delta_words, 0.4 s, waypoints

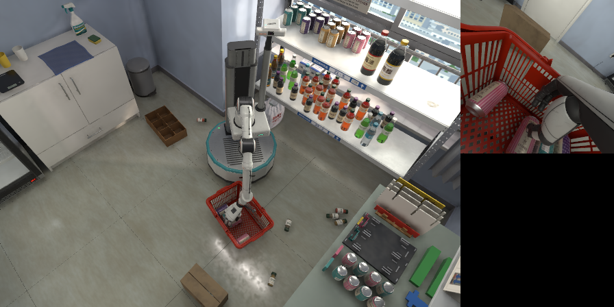R 38 2210 939, 0 100 1, -78 0 -62, 44, tips 21 34 176, 34 99 178, 9 99 178, -14 57 94, -30 56 85. Base. Camera 2333, 0 81 59, 100 -1 0

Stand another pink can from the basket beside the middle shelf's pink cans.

R left 20 up 1 near 17 tipaway 0 open 1t500500500i500500500m500503500r499500500l500500500 B500500500
